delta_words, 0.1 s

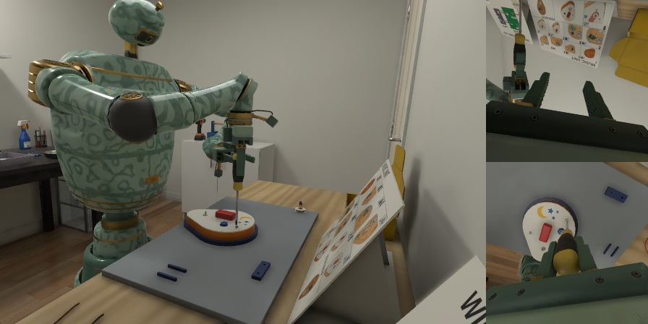R -4 169 748, 1 100 -1, 19 -1 -98, 29. L 11 182 958, 59 6 -81, 81 0 59, 56. Base. Camera 1150, 1 19 98, 100 -4 0

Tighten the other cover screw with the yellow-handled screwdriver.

R down 1 away 2 ccw 28 close 10 L right 0 B500500500
